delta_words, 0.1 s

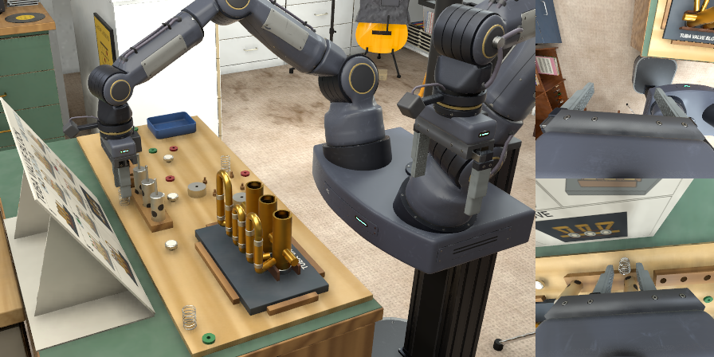R -299 669 1179, 0 100 0, -44 0 90, 40. L 259 459 815, 0 100 0, -44 0 90, 110. Base. Camera 1583, 0 48 88, 100 -1 0

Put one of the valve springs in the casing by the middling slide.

R right 1 down 6 tipaway 0 L right 0 tipaway 0
